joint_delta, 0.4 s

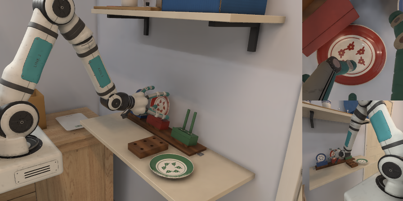R joints -7 19 135 7 -48 -2, 666 59 122, 96 4 -28, 28 0 96, 102, tips 0 -3 143, 89 -29 145, 53 73 146, -49 68 147, -87 -28 145. Torso joints 671. Base. Camera -74 -838 534, 59 74 -32, 79 -61 4

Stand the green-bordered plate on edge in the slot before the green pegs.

R543386569482641479507t500501499i500500500m502503499r496506499l497499499
